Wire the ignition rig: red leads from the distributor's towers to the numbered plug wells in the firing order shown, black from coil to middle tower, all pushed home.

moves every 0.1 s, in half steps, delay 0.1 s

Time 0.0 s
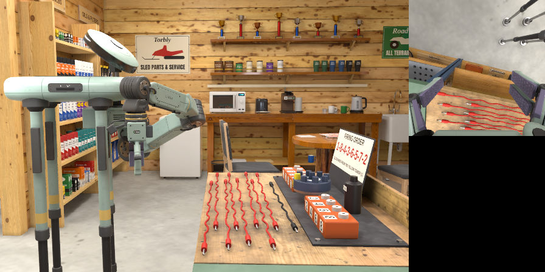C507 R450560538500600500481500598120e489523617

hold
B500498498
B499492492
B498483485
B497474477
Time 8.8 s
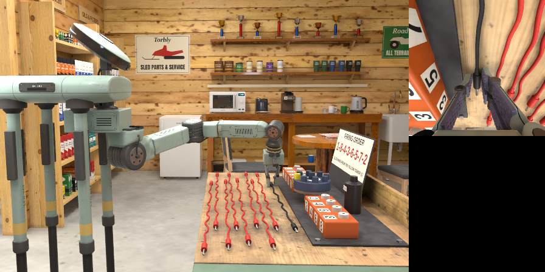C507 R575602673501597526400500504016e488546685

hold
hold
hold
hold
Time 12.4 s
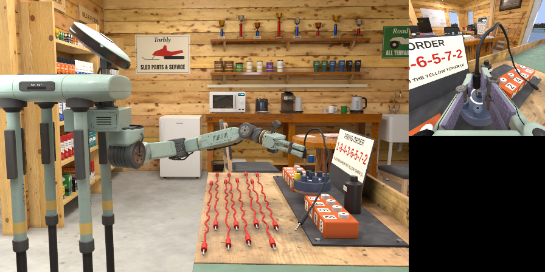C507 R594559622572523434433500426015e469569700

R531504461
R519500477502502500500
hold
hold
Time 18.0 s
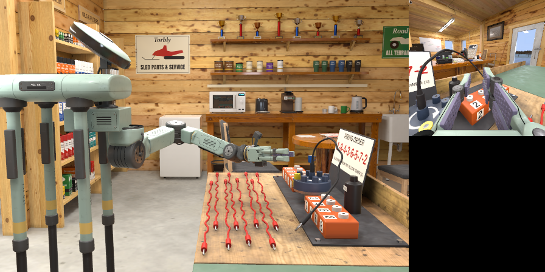C507 R574558594572490431431499428024e468549700

R501498472496478496500e535424457
R501498458496470494500e552432442
R500500444498458496500e574452428
R502502438500450502500e590482417
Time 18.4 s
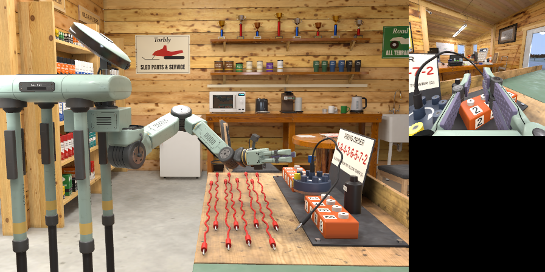C507 R574558587582486445444499417024e475532691

R500506434502446510500e599506409
R498508430505446518500e603528401
R498510430505446528500e603536383
R498512434501448536500
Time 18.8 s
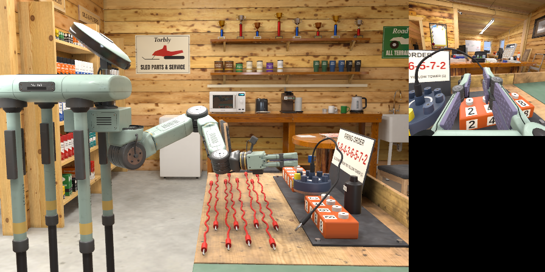C507 R574559574598494479479498402024e494532673

R496512434497448544500
R494512434491448548500
R494514438485450550500e542502357
R494516442481452551500e528504365
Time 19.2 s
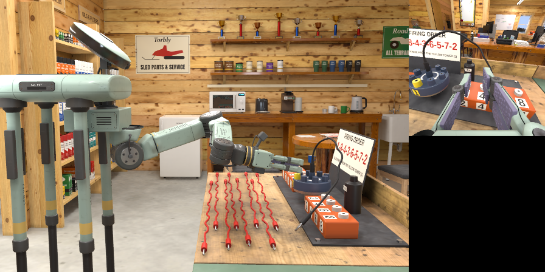C507 R574562561596524514516495401024e509535646

R494516442477452551500e518512373
R494520444473454549500e507504384
R494524446469456547500e495490394
R492522446465456543500e489490404
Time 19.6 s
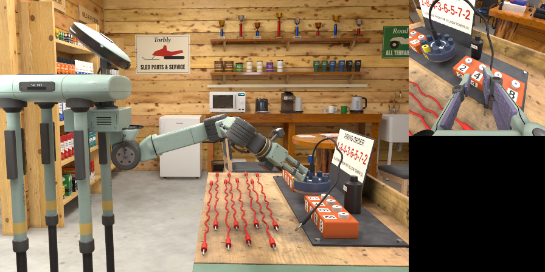C507 R573565551576555534546492412024e513536619

R492528448461456541500e489502414
R494532448459456537500e488508426
R497540450455456531500e494522442
R497550452455456527500e499534458
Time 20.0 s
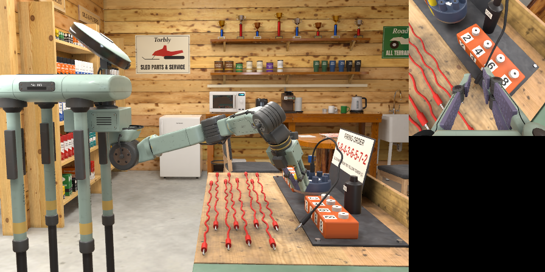C507 R571571539540585534577489437024e511536601

R499554466465468519500
R499548482480484509500
R500532494
R500512500498498500500
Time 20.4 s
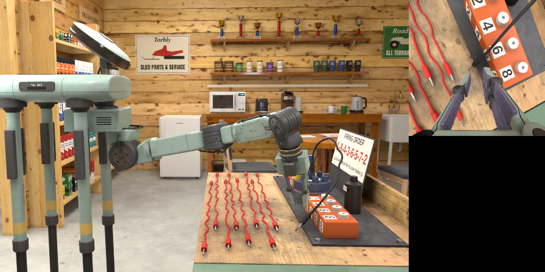C507 R571580533524595521589488456024e511542596

R502500500500500500500
hold
R500500500
R500500502500504500500
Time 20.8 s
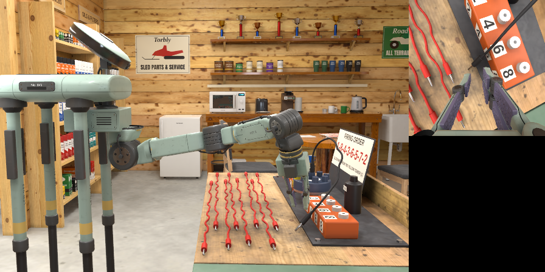C507 R571582533523595521589488456024e512543596

R506498510502526504500
R513496518504554506500
R515496522506570508500
R515498524508576510500e507494550
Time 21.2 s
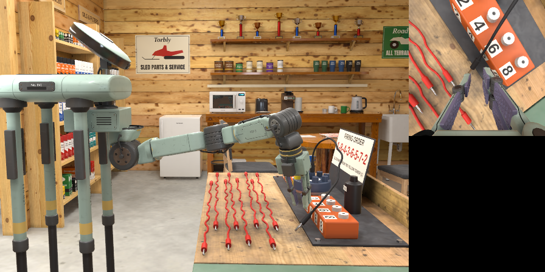C507 R572581535525595517576491436024e513544600

R515504524506574514500
R515510524503568518500
R510510516500544514500
R506506506500520506500
